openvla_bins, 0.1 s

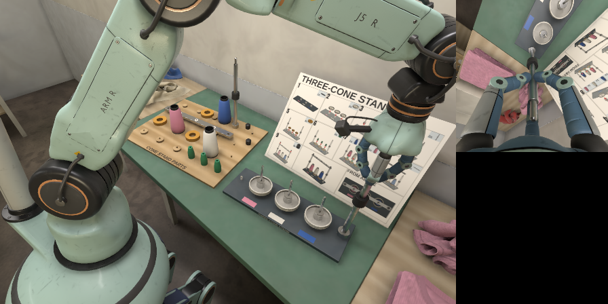R 290 48 511, 2 75 67, 58 -55 60, 8, tips 0 -10 146, 10 6 146, -11 8 146. Base. Camera 1397, -1 -75 -66

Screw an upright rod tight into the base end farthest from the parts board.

128 128 129 129 161 159 0 128 127 128 128 128 128 128 128 129 128 128 128
